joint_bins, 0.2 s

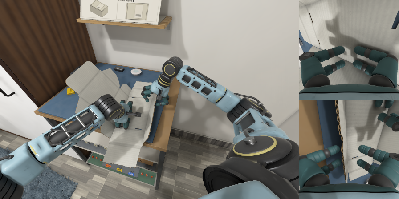R joints 33 60 -23 105 76 -88 -20, 501 -307 57, 25 26 -93, 64 68 36, 36, tips 19 -26 110, 19 27 111, -19 26 110, -19 -27 111. L joints 72 -2 -84 75 52 -64 36, 520 -171 18, 40 -37 -84, -61 58 -54, 18, tips 19 17 109, 19 -17 109, -19 -17 109, -19 17 109. Torso joints 601. Base. Head -33 43. Camera 121 -46 506, 61 -40 -68, -54 -84 0

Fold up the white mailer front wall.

128 128 128 128 128 128 128 84 128 128 128 128 128 128 128 128 128 128 128 128 128 128 128 128 128 128 128 60 128 128 128 128 128 128 128 128 128 128 128 128 128 128 128 128 128 128
